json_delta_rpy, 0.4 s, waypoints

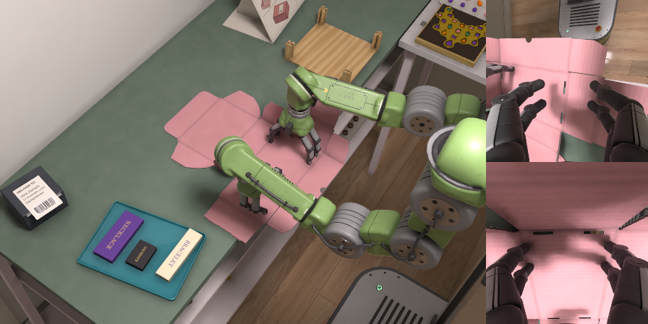R 524 -70 16, 0 0 -100, -100 1 0, 113, tips 19 -64 147, 18 65 147, -18 65 147, -18 -65 147. L 482 137 56, -16 -37 -91, -7 93 -37, 69, tips 18 43 147, 18 -42 147, -18 -43 147, -18 43 147. Base. Camera 58 916 1365, 33 -51 -80, -82 -57 3

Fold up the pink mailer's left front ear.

{"right": {"position": {"x": -2.7, "y": -0.4, "z": -8.8}, "rotation": {"roll": -0.2, "pitch": -0.2, "yaw": -0.1}, "grip": 0.78, "thumb": {"thumb_x": -1.0, "thumb_y": 0.0, "thumb_z": 0.0}, "index": {"index_x": 0.0, "index_y": -6.9, "index_z": 1.2}, "middle": {"middle_x": 0.0, "middle_y": -5.1, "middle_z": 1.8}, "ring": {"ring_x": 0.0, "ring_y": 5.5, "ring_z": 0.8}}, "left": {"position": {"x": -61.4, "y": 26.8, "z": -30.9}, "rotation": {"roll": -4.8, "pitch": 3.9, "yaw": 0.3}, "thumb": {"thumb_x": 0.0, "thumb_y": 0.2, "thumb_z": 0.0}, "index": {"index_x": 0.0, "index_y": -0.3, "index_z": 0.0}, "middle": {"middle_x": 0.0, "middle_y": -0.3, "middle_z": 0.0}, "ring": {"ring_x": 0.0, "ring_y": -0.3, "ring_z": 0.0}}, "base": {"forward": 0.0, "left": -0.1, "turn_left": 0.0}}
